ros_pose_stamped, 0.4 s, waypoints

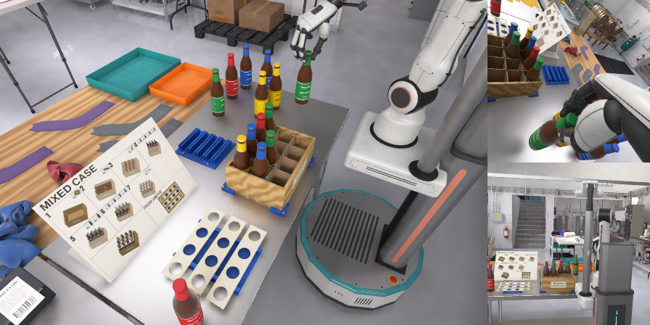R 452 -66 314, 0 0 -100, 71 70 0, 20, tips 21 47 176, 34 87 178, 8 89 177, -14 60 80, -31 59 72. Base. Camera 137 1034 859, 34 -61 -71, -88 -48 0
pose: {position: {x: 0.4518, y: -0.0658, z: 0.3139}, orientation: {x: -0.386, y: -0.923, z: 0.002, w: 0.001}}
gripper: {position: 0.0200}
thumb: {thumb_x: 0.0212, thumb_y: 0.0467, thumb_z: 0.1761}
index: {index_x: 0.0342, index_y: 0.0866, index_z: 0.1778}
middle: {middle_x: 0.0085, middle_y: 0.0894, middle_z: 0.1775}
ring: {ring_x: -0.0142, ring_y: 0.0603, ring_z: 0.0796}
little: {little_x: -0.0310, little_y: 0.0594, little_z: 0.0721}
base: {forward: 0.0000, left: 0.0000, turn_left: 0.000}

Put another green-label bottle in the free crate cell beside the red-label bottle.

pose: {position: {x: 0.4201, y: 0.0913, z: 0.3577}, orientation: {x: -0.385, y: -0.923, z: -0.002, w: 0.004}}
gripper: {position: 0.0056}
thumb: {thumb_x: 0.0245, thumb_y: 0.0767, thumb_z: 0.1647}
index: {index_x: 0.0314, index_y: 0.0711, index_z: 0.1719}
middle: {middle_x: 0.0080, middle_y: 0.0735, middle_z: 0.1706}
ring: {ring_x: -0.0144, ring_y: 0.0607, ring_z: 0.0792}
little: {little_x: -0.0304, little_y: 0.0594, little_z: 0.0721}
base: {forward: 0.0000, left: -0.0001, turn_left: 0.000}
